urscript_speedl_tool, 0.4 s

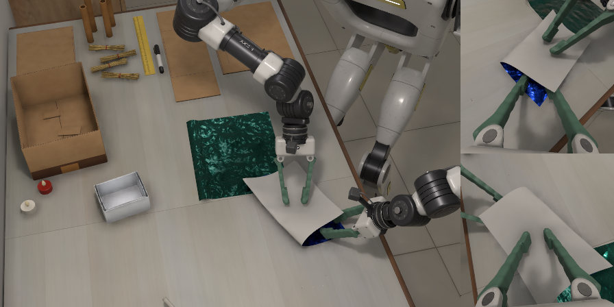R 134 1391 1076, 0 82 -58, -100 1 0, 30. L 223 1401 994, -61 71 35, 50 0 87, 40. Camera 1422, -2 75 66, 100 3 0

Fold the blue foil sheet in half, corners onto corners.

speedl(in_tool([0.014, 0.007, 0.013, 0.00, 0.00, 0.00]), a=5) # right
rq_move(193) # right
speedl(in_tool([0.000, 0.000, 0.000, 0.00, 0.00, 0.00]), a=5) # left
rq_move(173) # left
